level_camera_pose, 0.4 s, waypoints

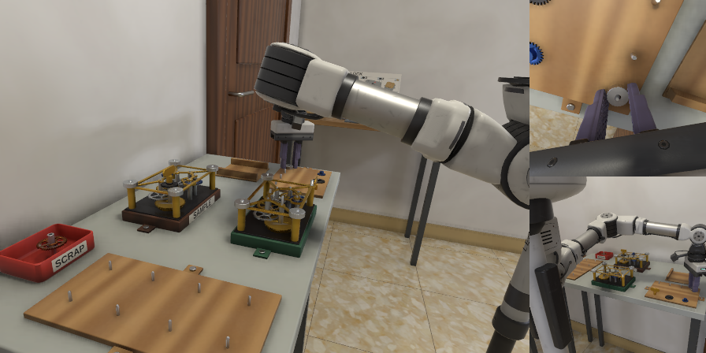R 84 272 906, -1 100 1, -96 0 -27, 24. Base. Camera 294, 2 33 94, 100 -6 0
R521568476499600501404500473024 B500500500

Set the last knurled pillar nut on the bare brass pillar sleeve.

R521564476499600500404499473019
